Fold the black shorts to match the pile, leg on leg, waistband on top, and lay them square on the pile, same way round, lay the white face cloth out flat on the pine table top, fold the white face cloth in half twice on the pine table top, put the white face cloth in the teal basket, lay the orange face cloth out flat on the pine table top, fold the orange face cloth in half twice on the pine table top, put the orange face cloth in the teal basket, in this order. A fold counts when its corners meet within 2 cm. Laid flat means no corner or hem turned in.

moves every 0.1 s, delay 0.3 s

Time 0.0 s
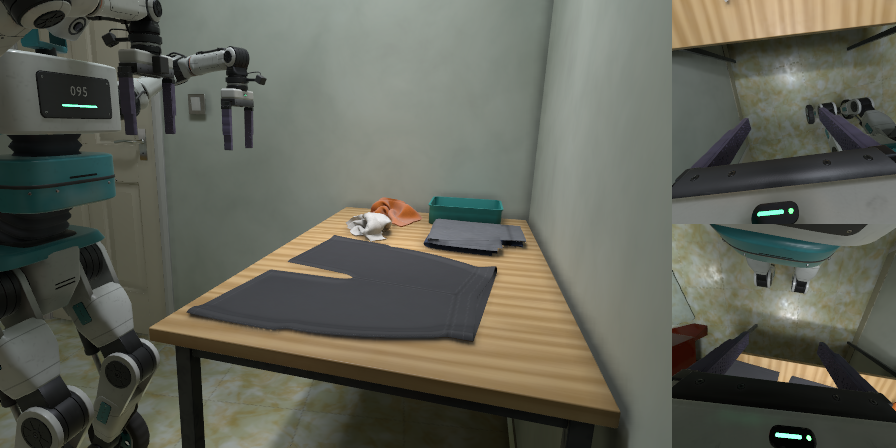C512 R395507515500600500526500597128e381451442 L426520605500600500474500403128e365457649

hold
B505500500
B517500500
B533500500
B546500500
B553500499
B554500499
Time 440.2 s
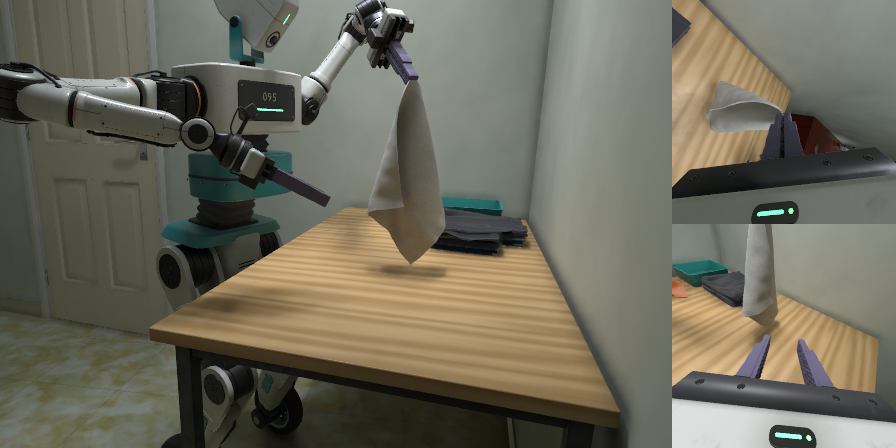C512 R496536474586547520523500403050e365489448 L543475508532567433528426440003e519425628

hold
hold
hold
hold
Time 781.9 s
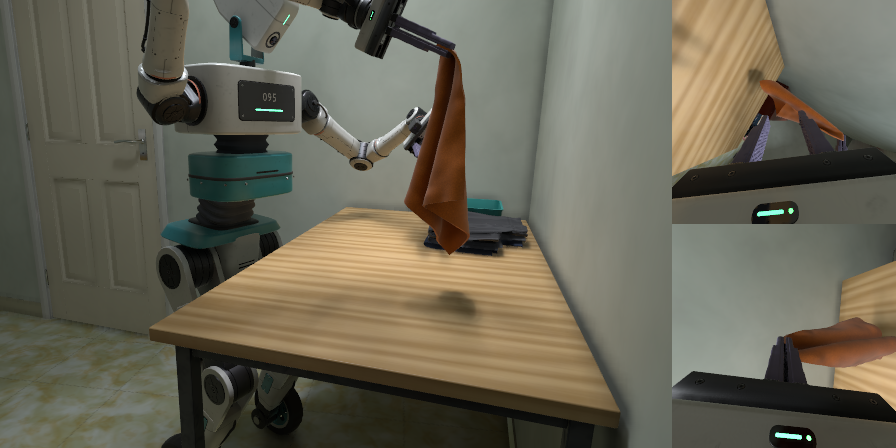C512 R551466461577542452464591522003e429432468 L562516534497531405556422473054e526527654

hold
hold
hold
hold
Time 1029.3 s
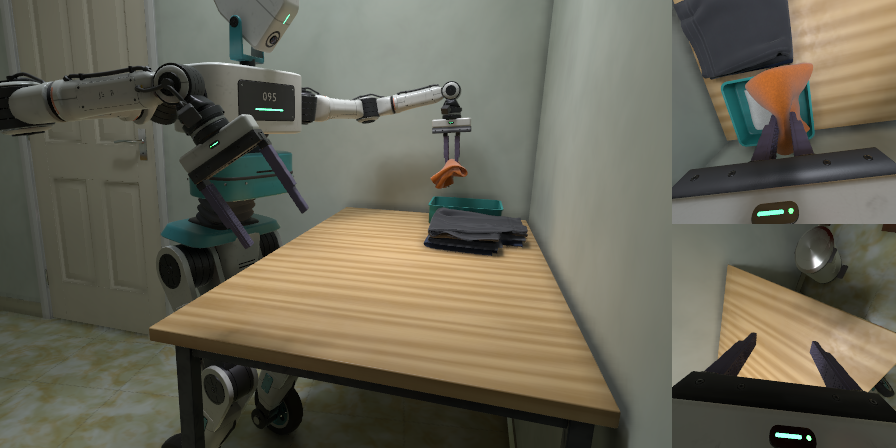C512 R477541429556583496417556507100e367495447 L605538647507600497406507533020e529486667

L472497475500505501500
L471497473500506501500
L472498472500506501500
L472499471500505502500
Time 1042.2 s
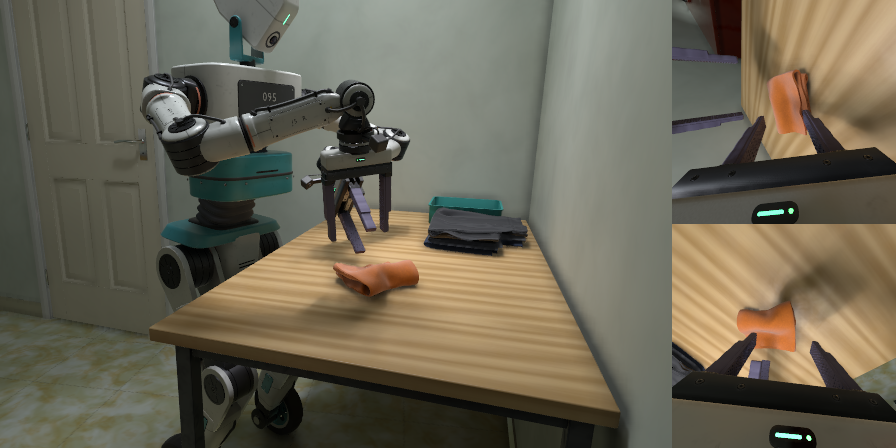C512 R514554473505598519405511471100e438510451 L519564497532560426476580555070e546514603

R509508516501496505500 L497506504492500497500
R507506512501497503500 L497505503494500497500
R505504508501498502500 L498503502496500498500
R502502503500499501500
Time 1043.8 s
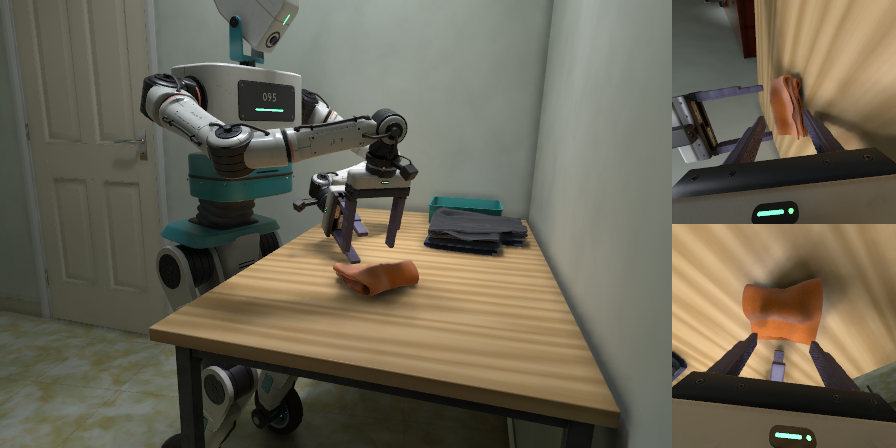C512 R519566489490597522408500461097e453512463 L516570500536541416484591538070e541527611

R498514504 L500503498
R499514503 L500503498
R499513502 L501503498
R499513502 L501503497
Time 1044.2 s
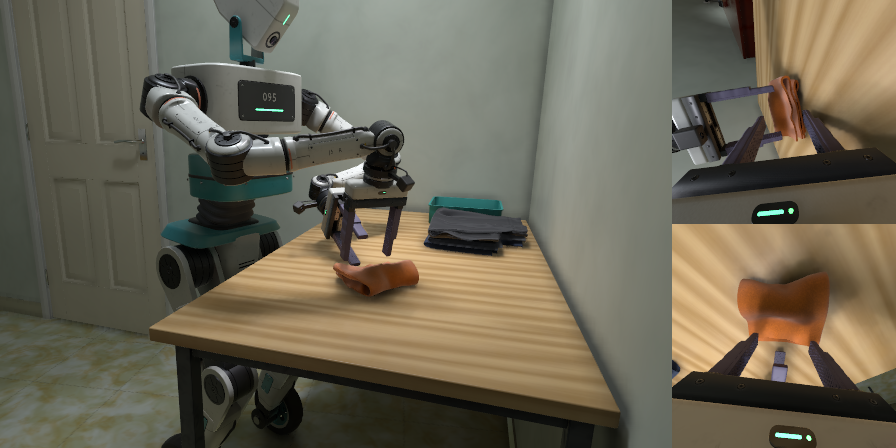C512 R519572491490597522408499461094e452516464 L516571499536541416484591538070e541527610

R499510501 L501502498
R500507501 L501501499
hold
hold
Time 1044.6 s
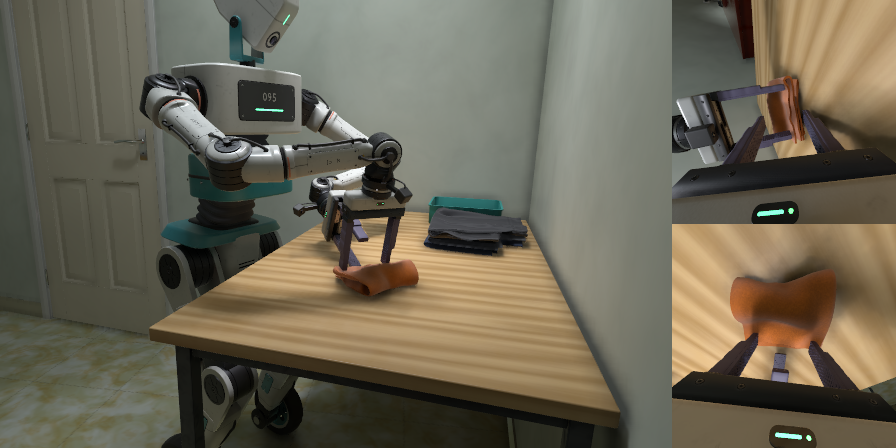C512 R518578492490597522408499461094e451518464 L516572498536541416484591538070e540528610

hold
hold
R500501500
R500502500
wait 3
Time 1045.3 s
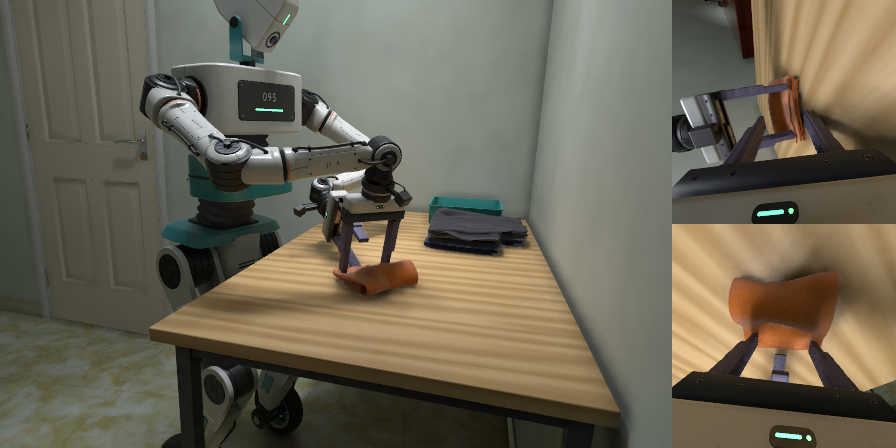C512 R518579492490597522408499461094e451519465 L516572498536541416484591538070e540528610

R500501501500500500493
hold
hold
R500502500
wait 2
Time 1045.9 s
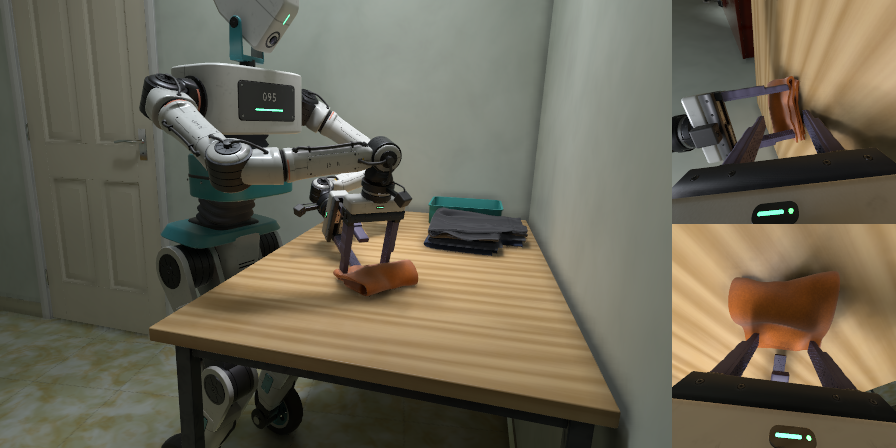C512 R518579492490597522408499461087e451519465 L516572498536541416484591538070e540528610

R499502500500500500494
hold
hold
hold
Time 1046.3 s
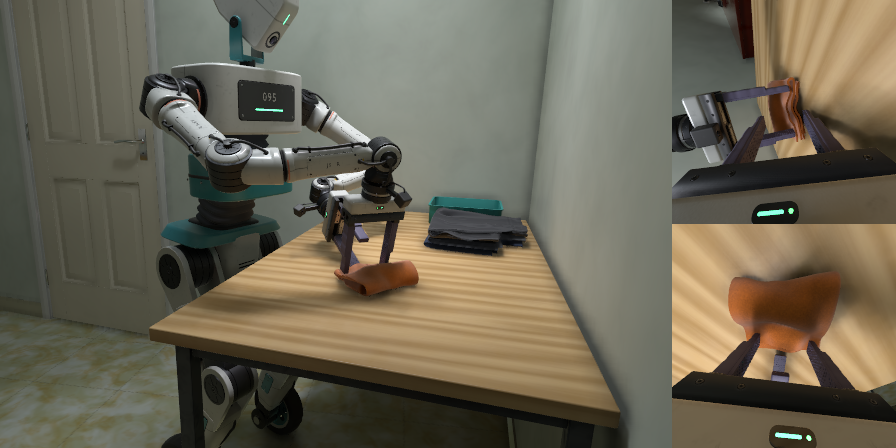C512 R518579492490597522408499461082e451519465 L516572498536541416484591538070e540528610

R500502500500500500494
hold
hold
hold
R500502500500500500493
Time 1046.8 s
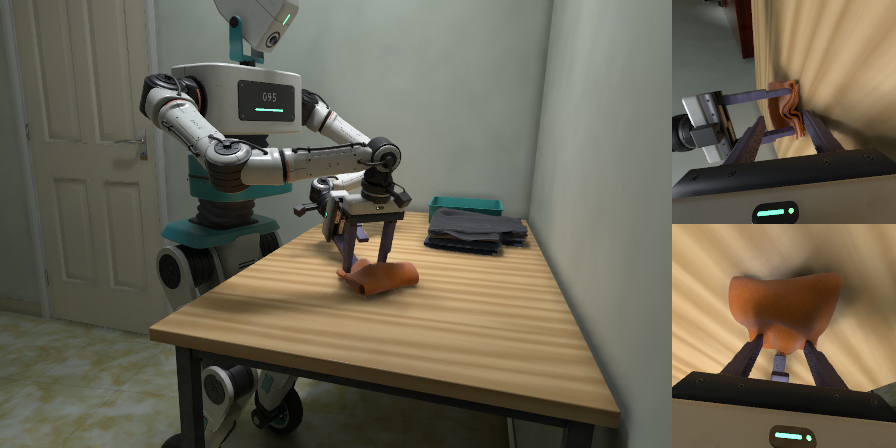C512 R518579492490597522408500461076e451519465 L516572498536541416484591538070e540528610

hold
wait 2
R499502500501500500495
hold
R500502500500500500500
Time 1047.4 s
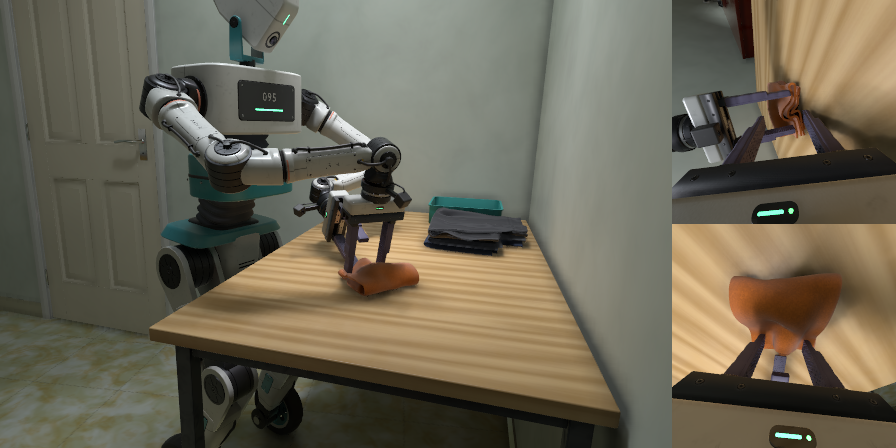C512 R518580492490597522408500460069e451520465 L516572498536541416484591538070e540528610

hold
hold
R499502500
hold
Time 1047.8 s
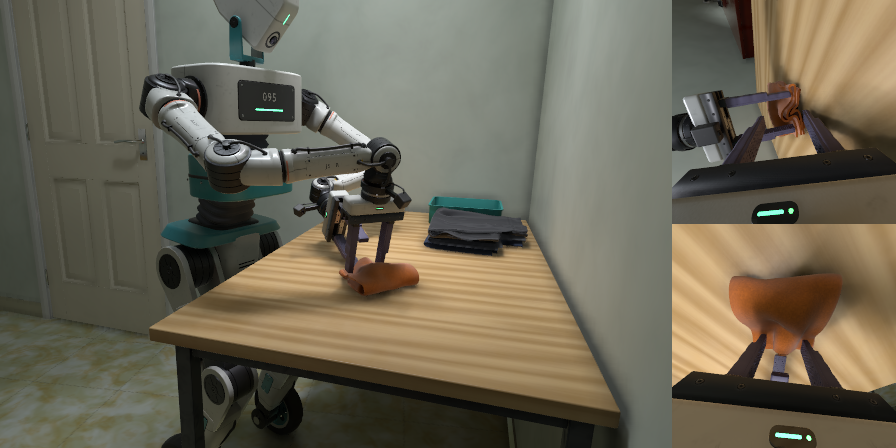C512 R518580493491597522408500460064e451520465 L516572498536541416484591538070e540528610

hold
R500500500
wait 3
R500500500
hold
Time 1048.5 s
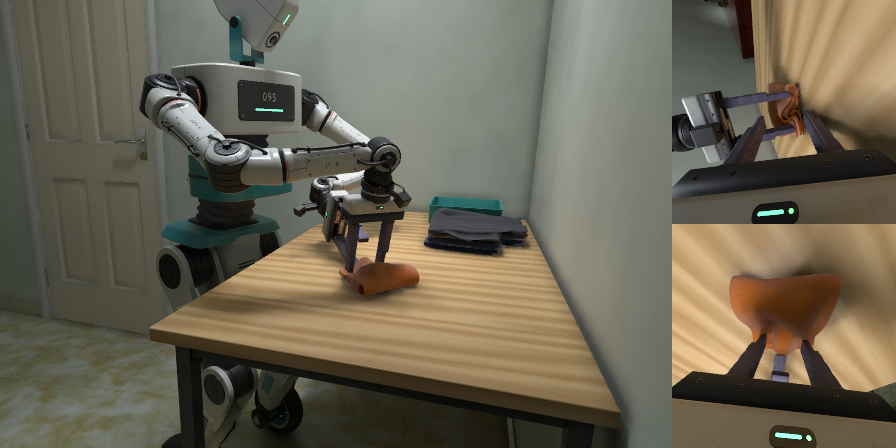C512 R518579493491597522408500460064e451520465 L516572498536541416484591538070e540528610

hold
hold
R500501500500500500507
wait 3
R500501500500500500507
hold
hold
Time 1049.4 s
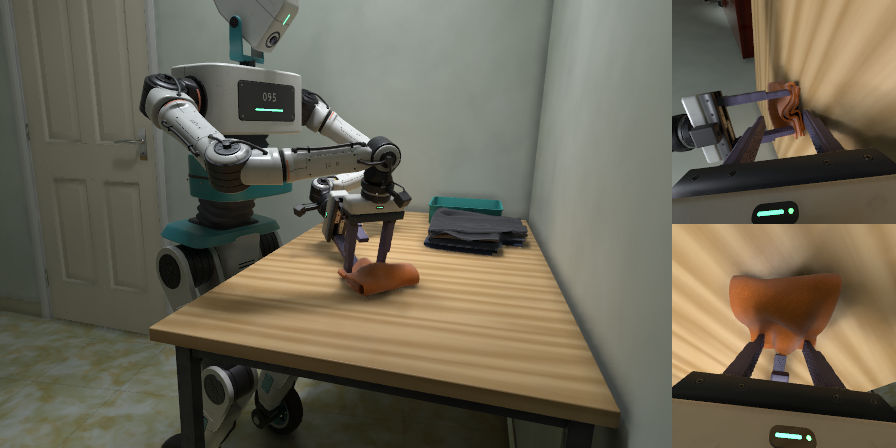C512 R518579493491597522408500460071e451519465 L516572498536541416484591538070e540528610

hold
R500501500500500500507
hold
R500501500500500500506
hold
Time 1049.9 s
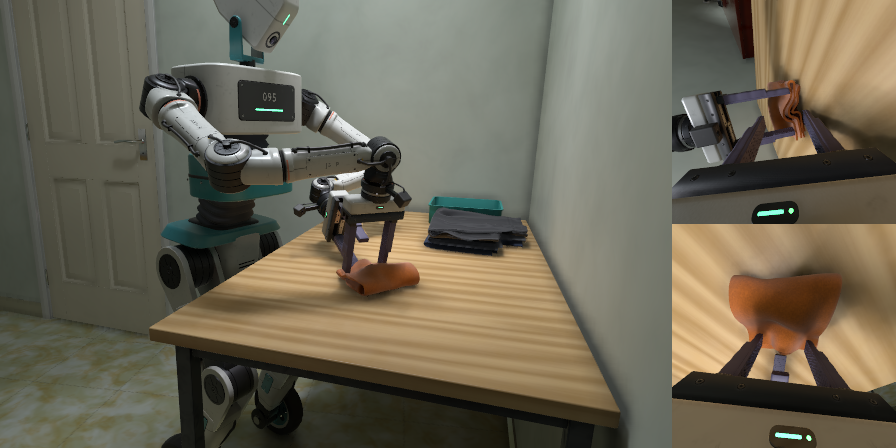C512 R518579493491597522408500460085e451519465 L516572498536541416484591538070e540528610

R500500500500500500504
hold
hold
R500501500
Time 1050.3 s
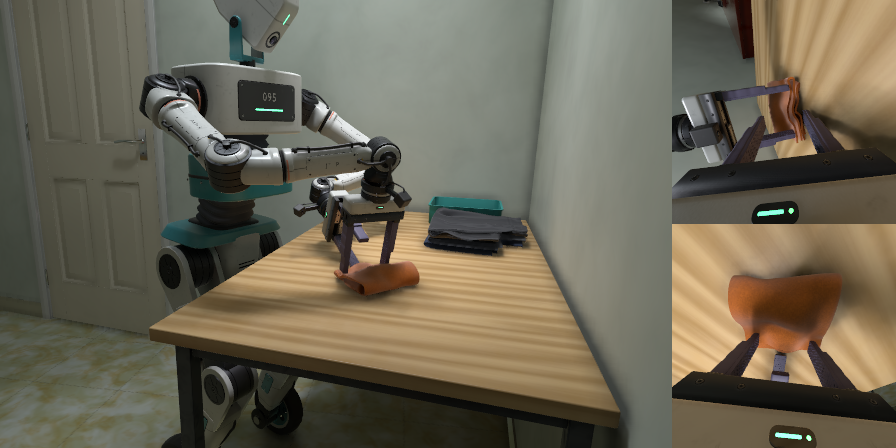C512 R518579493491597522408500460095e451519465 L516572498536541416484591538070e540528610

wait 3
R499500500 L500500502
R499497500 L500499504
R500494500 L501498505
R501492499 L501498505
R501492499500500500497 L501498506
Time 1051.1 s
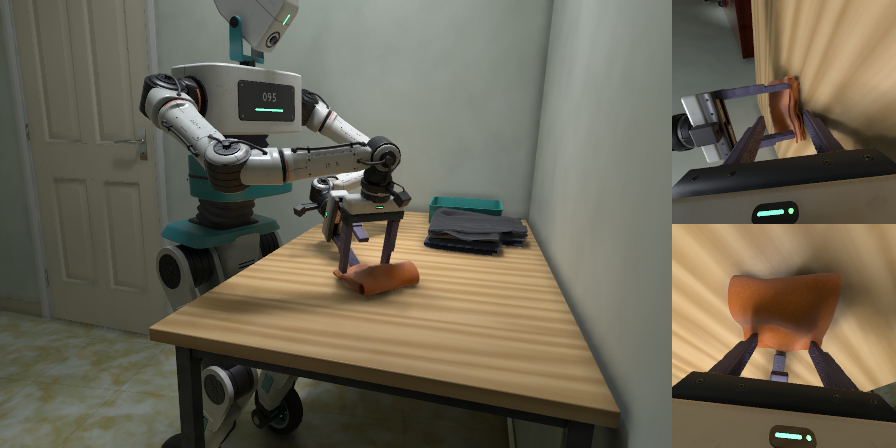C512 R518579493491597522408500460095e451519464 L516572498536541416484591538070e540528610

R501494499499500500496 L502497507
R501496498498500499500 L502496507500499500500
R502498497496500498500 L502496506501499500500
R502499495494500497494 L503496506501499500500
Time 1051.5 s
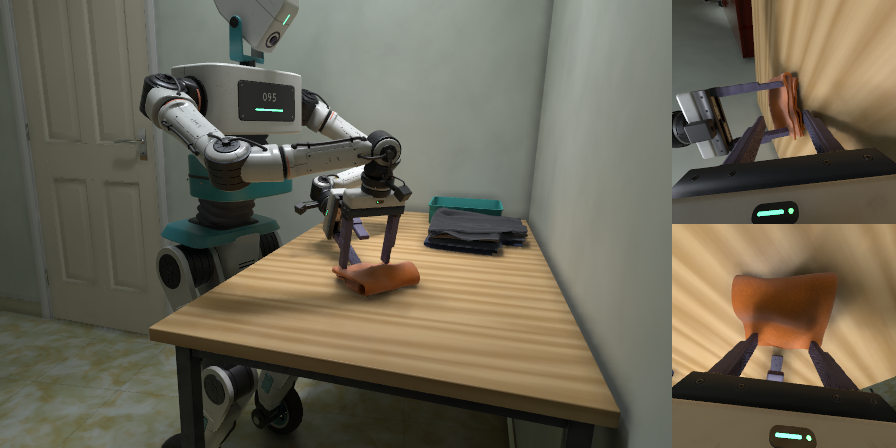C512 R518576492491597522408500461095e451518464 L517571501536541416484591538070e541527612

R502500495493500497500 L504495506501498500500
R502500495494500497496 L503495506501498501500
R501500496494500497500 L502495506501499501500
R501500496494500498500 L503496506501499500500
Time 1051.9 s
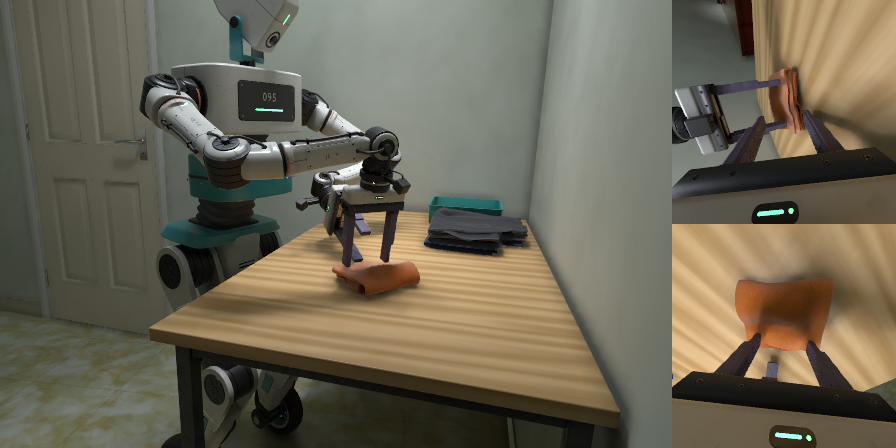C512 R519575491494599515408500460085e451518463 L518569504537542417483591538070e541526615

R501502497495500498500 L504496505502498500500
R501504498496500498500 L504495504502498501500
R500507498497500499500 L503495503
R501508499498500499500 L503497503501499501500
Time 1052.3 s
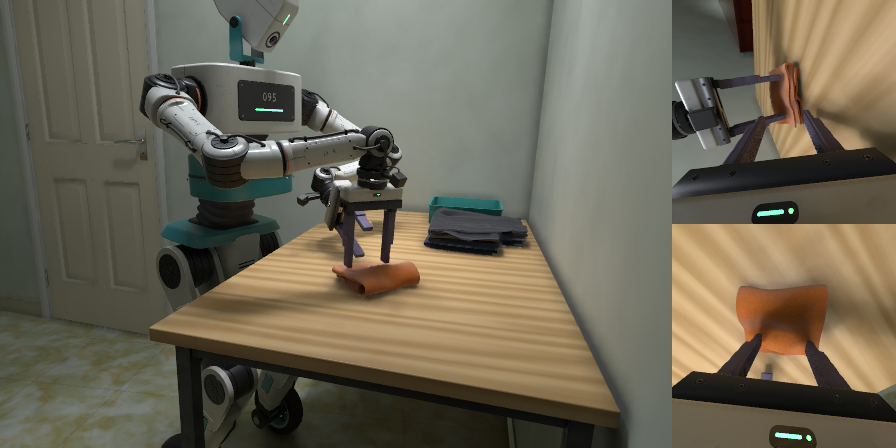C512 R519575489497600506408500460081e450517463 L519568507539544419481590540070e542524616

R501508500 L503498502501498501500
R500508500499500500500 L503498501
R500507499498500500497 L501498501501499500500
R500505500 L501499501
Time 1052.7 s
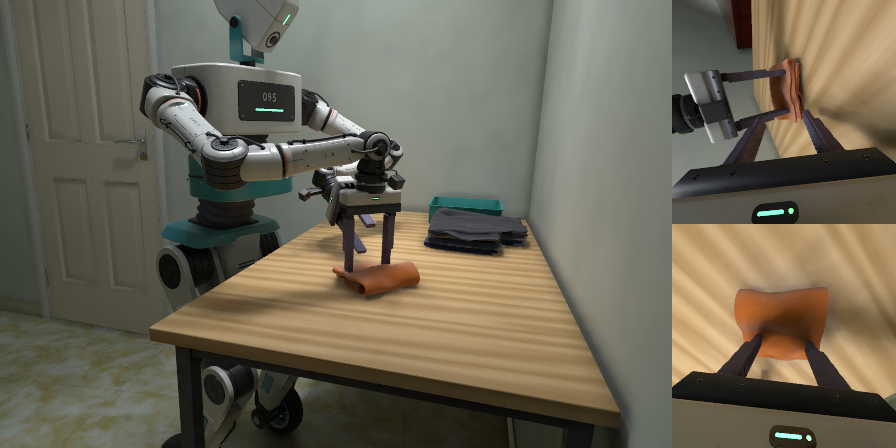C512 R520578488499600502408500461081e450518463 L521566508540546421479589541070e543523617

L501499500
hold
R499503500500500500500
hold
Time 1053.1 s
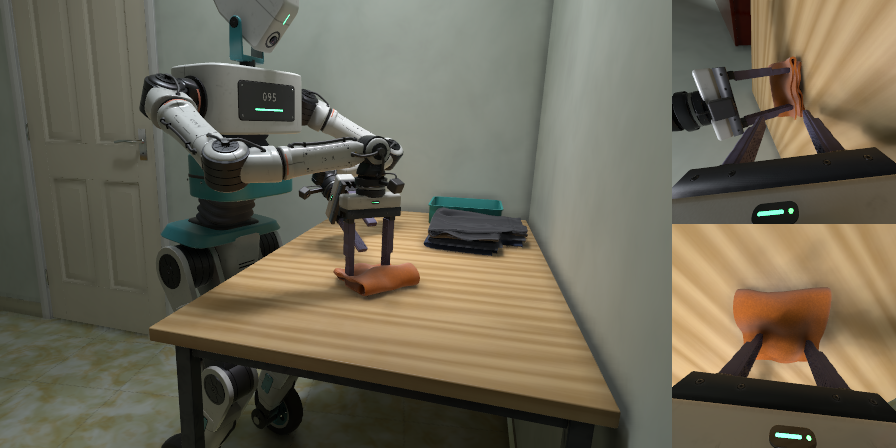C512 R520580488500600500408500461078e450519463 L521565508541547422478588542070e543522617

hold
R500502499500500500503
hold
hold
R499502500500500500497
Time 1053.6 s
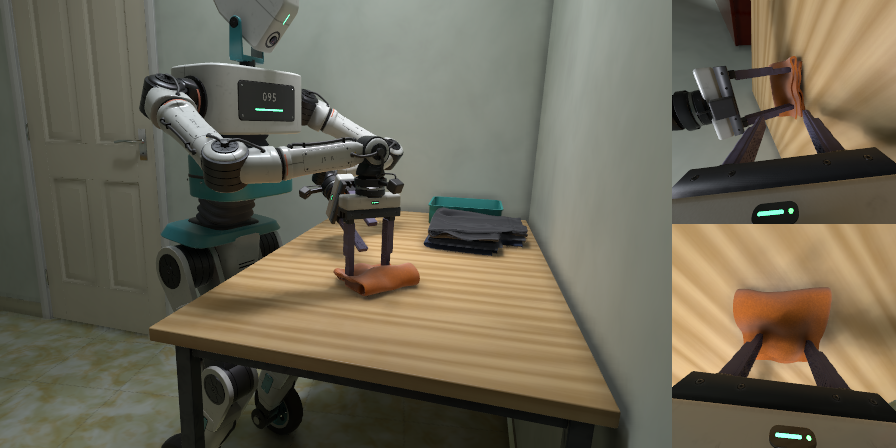C512 R520580488500600500408500461078e449519463 L521565508541547422479588542070e543522617

hold
hold
R501503500500499501509 L502500499500499500500
R502503501500497501500 L504500499500497500497
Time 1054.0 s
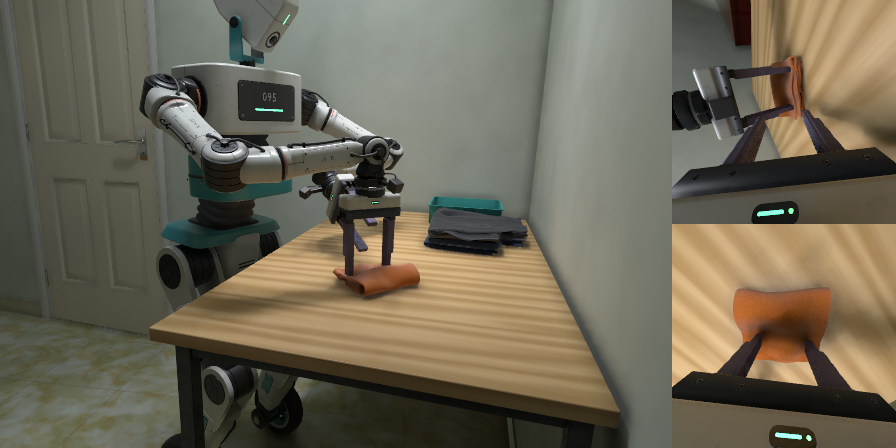C512 R520580488500600500408500460081e449519463 L521565508541547422479588542070e543522617

R504502502500494500500 L506501499500495500500
R506502503500492500500 L508500498500494501500
R507502504500491500500 L509500497500493501497e499502488
R508502505500491500500 L509501498501492500500
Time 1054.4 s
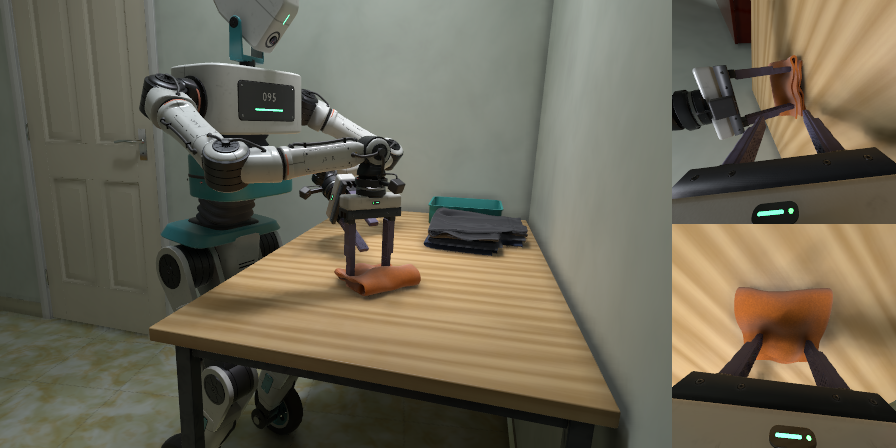C512 R520580488500600500409500459078e450519463 L522565508542547422478588541070e543523616

R508502505501491500500 L508500498501492500500
R508502505501491500500 L507500498500492500497
R508502505500491500500 L506500498500492500500
R508502505500490500500 L505501499500493500500
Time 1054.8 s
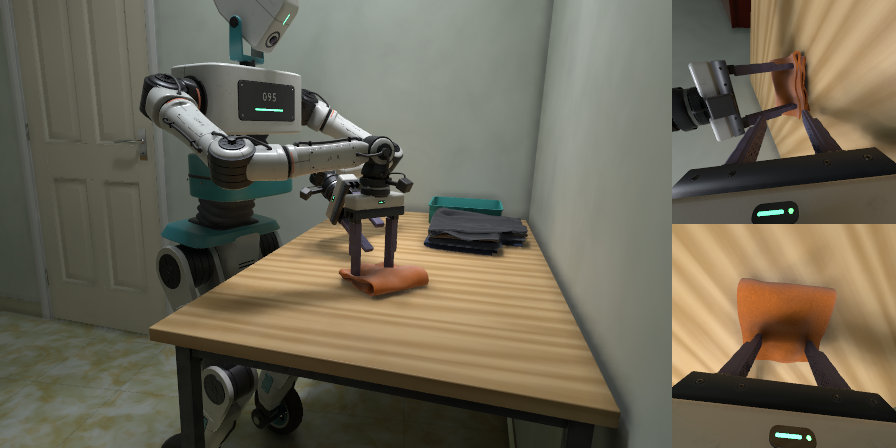C512 R523580490500600499415500448080e453518465 L526565507550547427473588539066e542524611

R507502505500490500500 L505500499500493500500
R507502506500491499500 L504500499501492500497
R507502506500491499500 L503500499501492501500
R507502506500491500500 L501500500500492501500
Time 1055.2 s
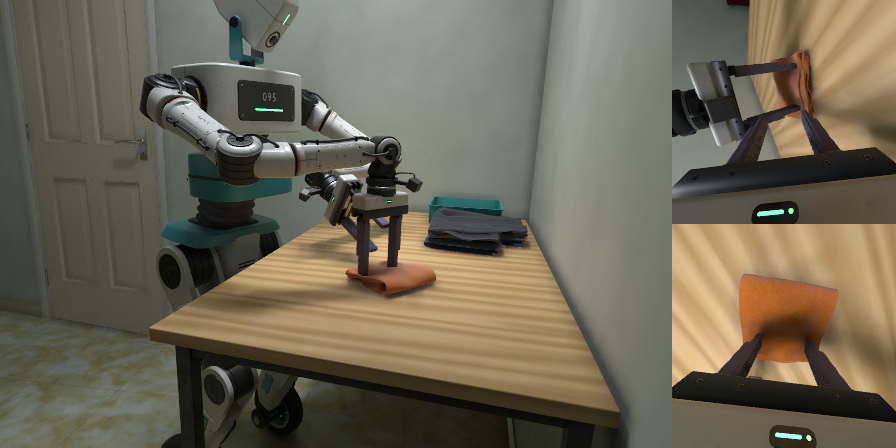C512 R526580491500600500423500437080e456516468 L528565506558548434469588536063e540527606

R508502506500491500500 L501500500500492500500
R508502506500490500500 L500500499500492500500
R507502507501490500500 L500501499500491500500
R507502507500490500500 L499501500501491500500
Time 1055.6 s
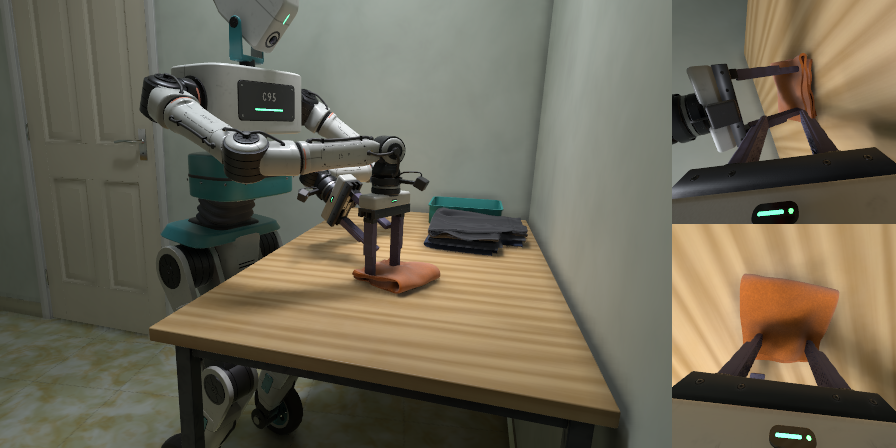C512 R529580493500600499432500427080e458515470 L530565506565549441464587532060e538530600

R506502507500491500500 L499501501501491500500
R506502507500491500500 L498501501500491501500
R507502507500491500500 L498502501500491501500e491504485
R507502508501490500500 L497502501500492500500
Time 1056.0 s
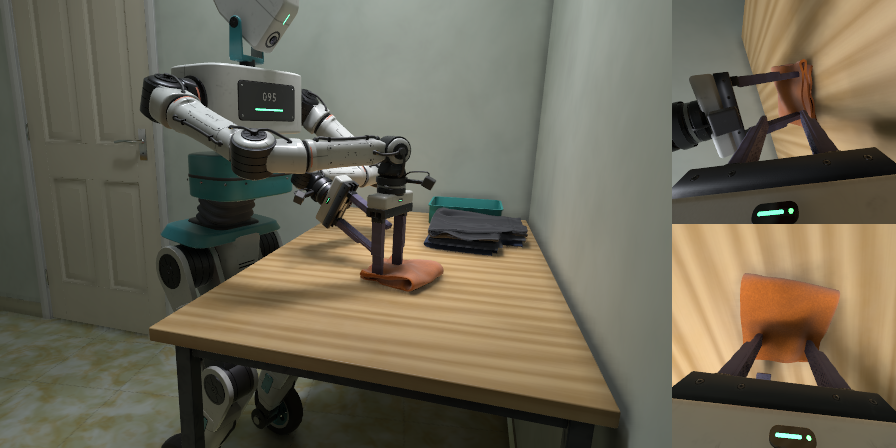C512 R532580496500600500443499418080e461514473 L529565506572549451460587528060e533534593

R506502507501490500500 L496501501500492500500
R506502507500491499500 L494501501500492501500e485509487
R506502508500491499500 L492500498499492501500e468528497
R506502507500492500500 L495501501500492500500e452543508
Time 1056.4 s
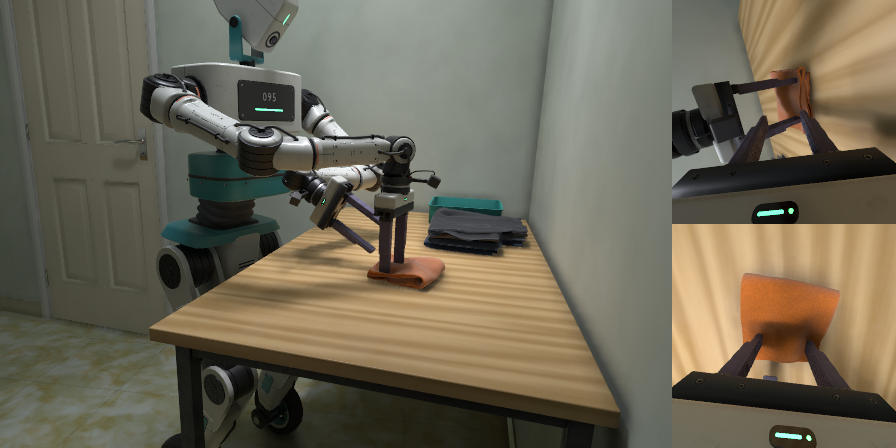C512 R535580499499600500454499411080e464513476 L528566506578549460456587522060e529536587

R504502506500494500500 L499502506501493499500e460532508
R503502504500495500500 L499502505501496499500e479515503
L499501501500498499500e492505500
hold
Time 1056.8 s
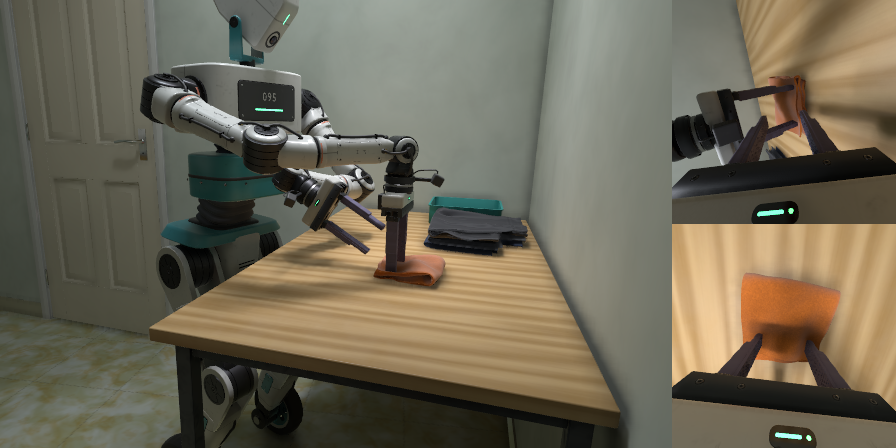C512 R538580501500600499466500406080e466512479 L526566506581550470452586516060e515547585

hold
hold
hold
B498500500
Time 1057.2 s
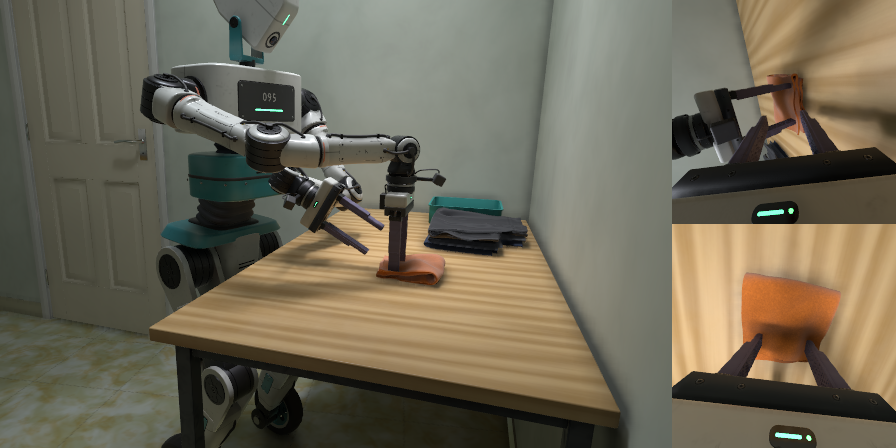C512 R538580502500600499470499405080e467512480 L525566508583550474453587515060e510551586

B496500500
R500502502 B495500500
B494500500
B493500500
B492500500
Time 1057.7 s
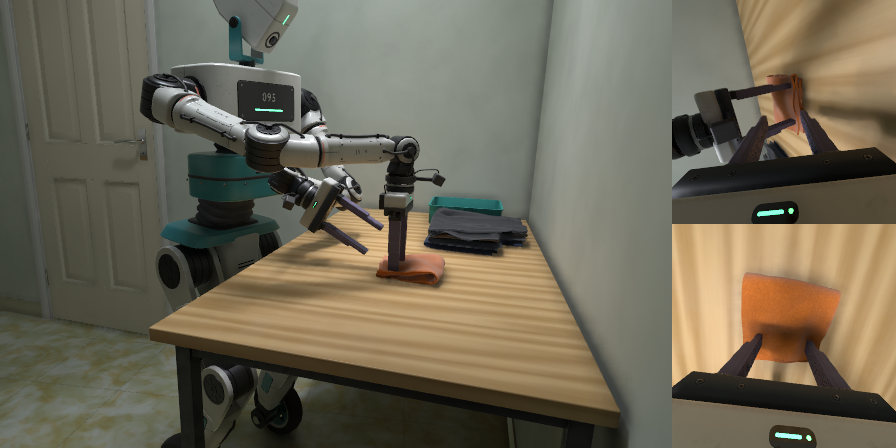C512 R538580502500600499470499405080e466512481 L525566508583550474453587515060e509551587

B492500500
B491500500
B490500500
B490500500
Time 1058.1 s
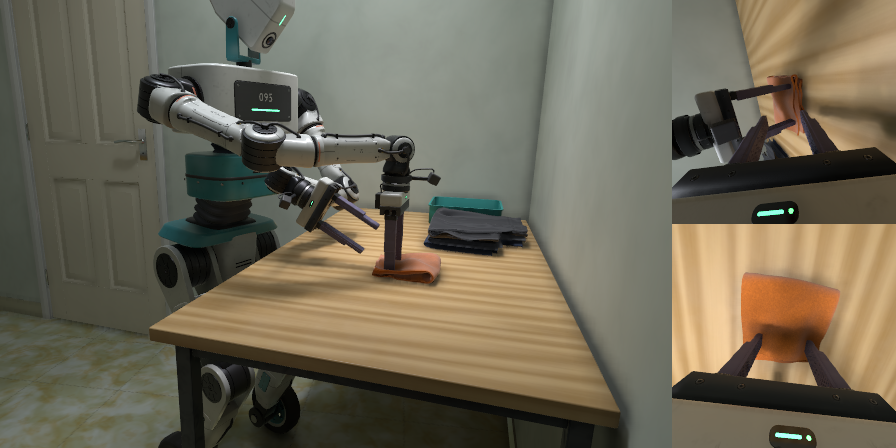C512 R536580505500600499470499405080e464512483 L522566510583550474453587515060e507551588

B490500500
B490500500
B489500500
B490500500
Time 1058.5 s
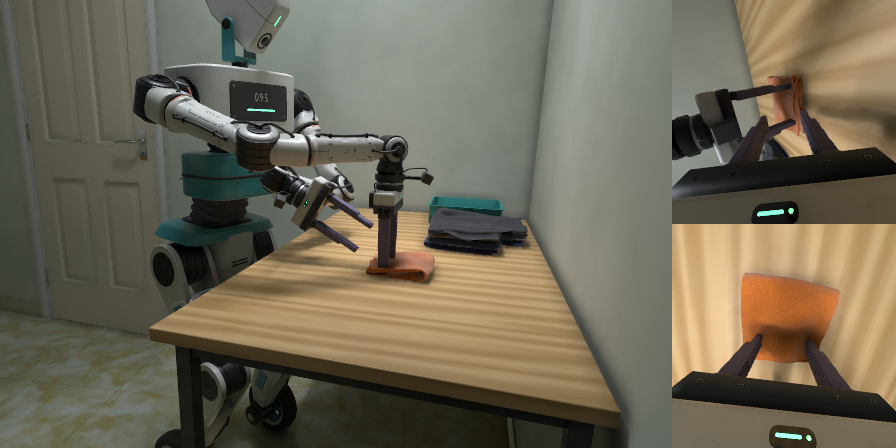C512 R532580507501600499470499405080e460512485 L519566513583550474453587515060e503551591

B491500499
B492500499
B492500500
B493500501
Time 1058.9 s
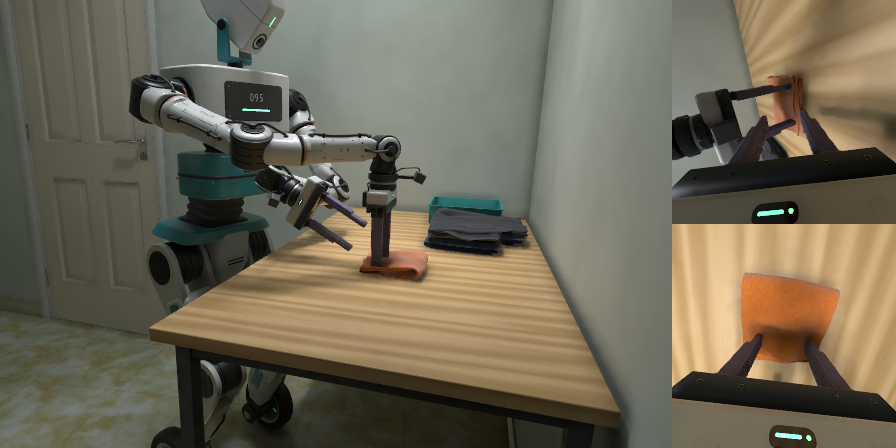C512 R529580510501600499470499405080e457512488 L515566515583550474453587515060e500551594

B494500500
B496500500
B497500500
hold
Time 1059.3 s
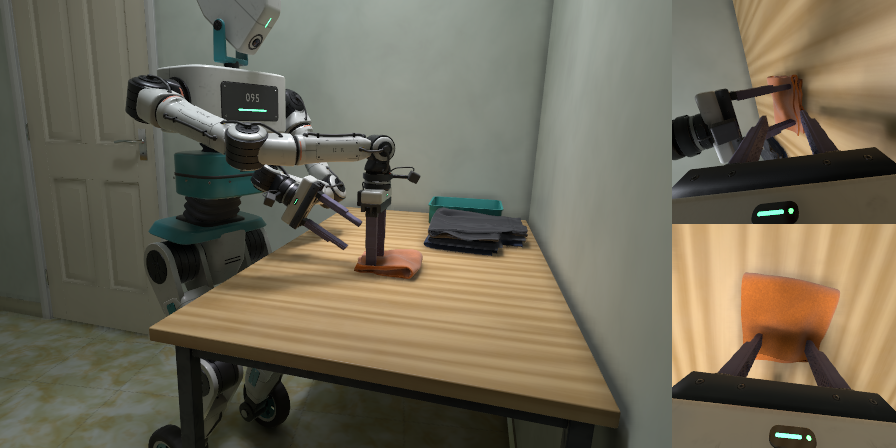C512 R526580512501600499470499405080e454512490 L512566517583550474453587515060e497551596

hold
hold
hold
B499500500
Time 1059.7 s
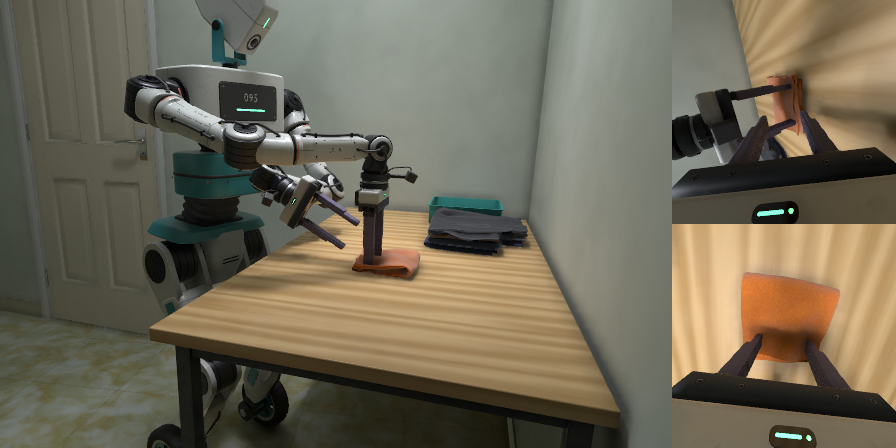C512 R525580513501600499470499405080e453512491 L511566518583550474453587515060e496551596

B498500500
B497500500
hold
B497500500
B497500500
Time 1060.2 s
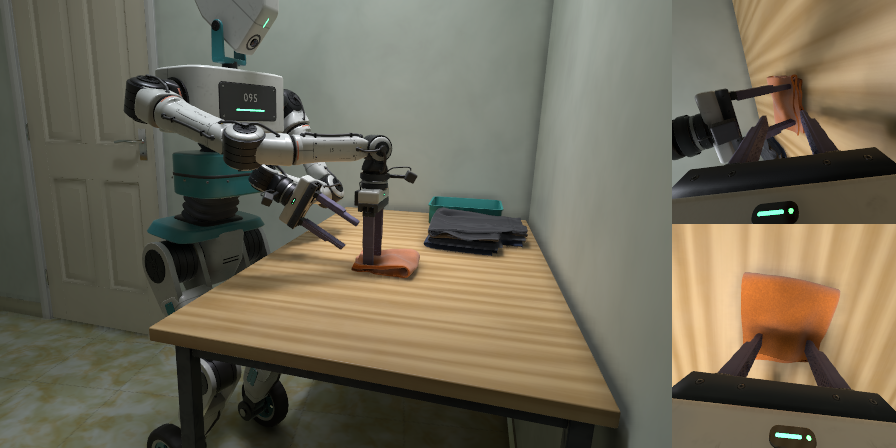C512 R524580513500600499470499405080e453512491 L511566518583550474453587515060e496551597

B497500500
B497500500
B496500500
B495500500
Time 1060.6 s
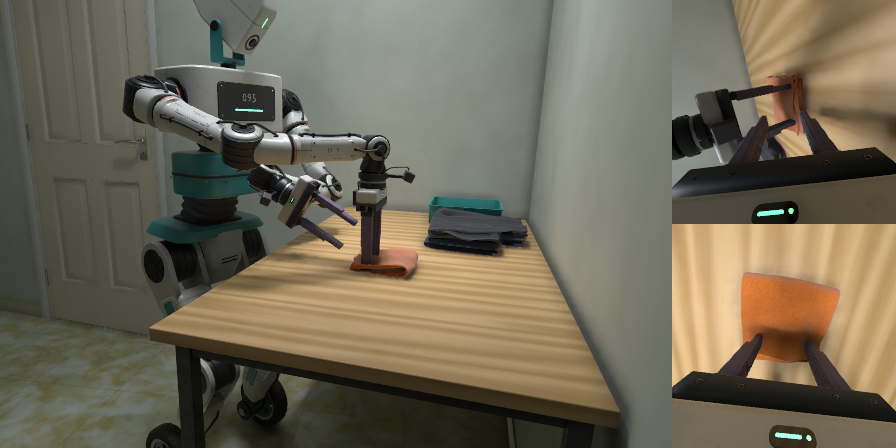C512 R523580514501600499470499405080e452512491 L510566519583550474453587515060e495551597

B495500500
B495500500
B495500500
B495500500
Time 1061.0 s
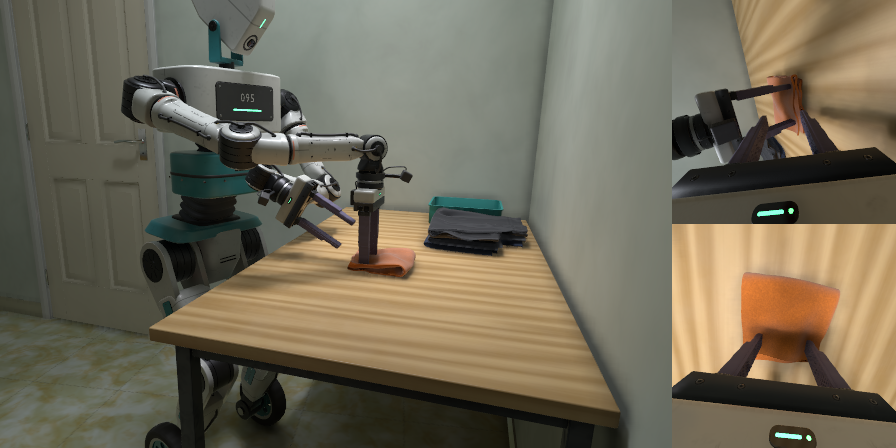C512 R522580515501600499470499405080e450512492 L509566520583550474453587515060e493551598

B495500500
B495500500
B495500500
B495500500
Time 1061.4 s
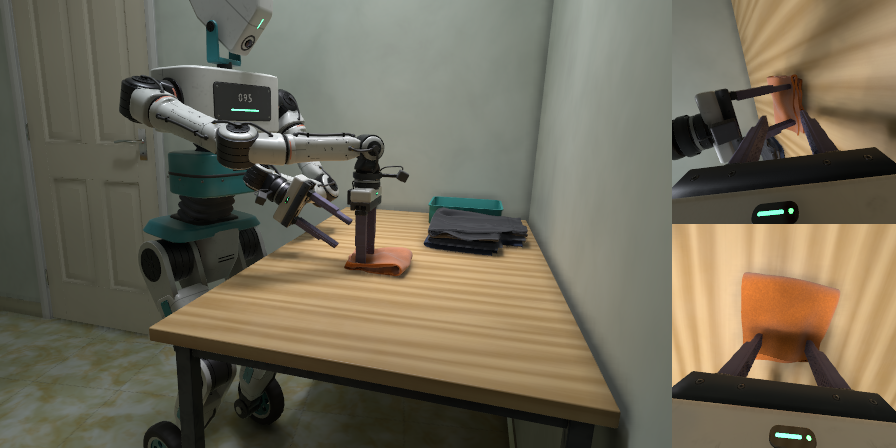C512 R520580516501600499470499405080e448512494 L507566521583550474453587515060e491551600

B495500500
B494500500
B494500500
B495500500
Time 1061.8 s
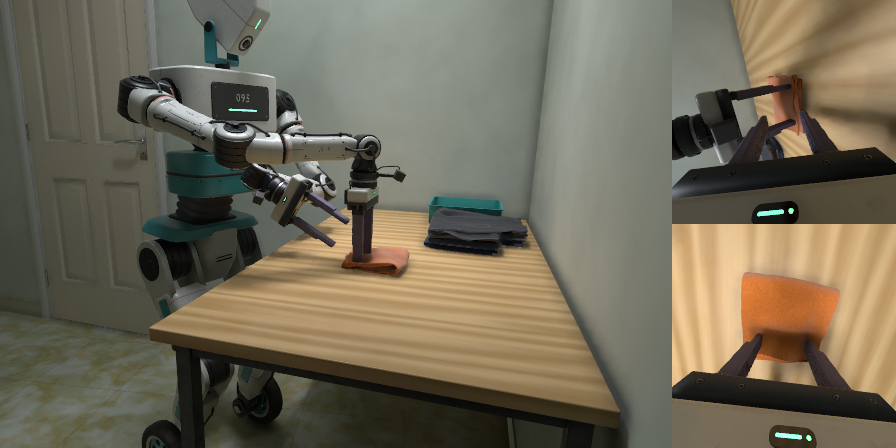C512 R519580517501600499470499405080e447512495 L505566523583550474453587515060e490551601

B495500500
B495500499
B495500499
B495500500
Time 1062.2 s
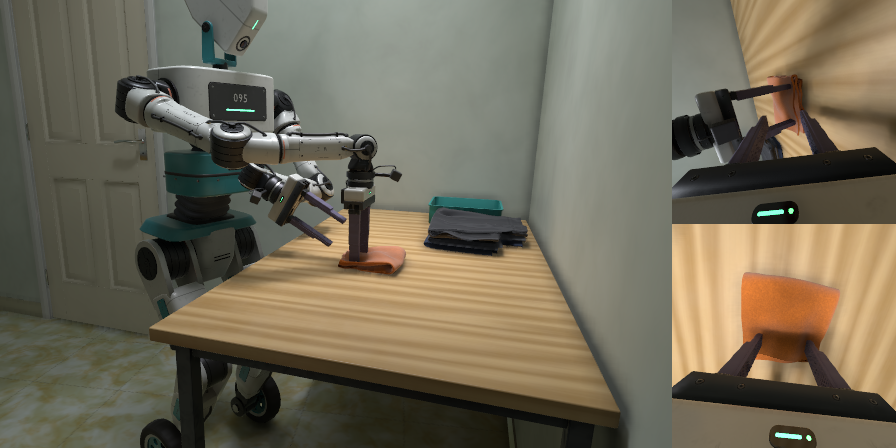C512 R517580519501600499470499405080e445512497 L503566524583550474453587515060e488551602

B496500501
B496500500
B496500500
B496500500
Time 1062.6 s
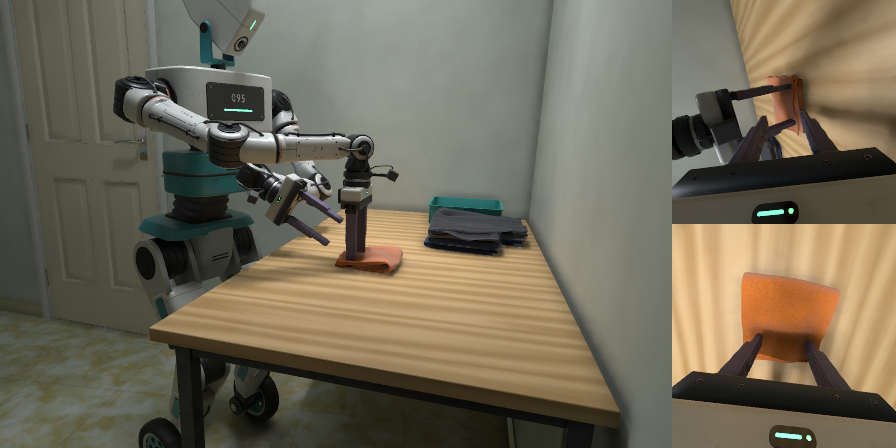C512 R515580520501600499470499405080e443512498 L501566525583550474453587515060e486551604

B497500500
B497500500
B497500500
hold
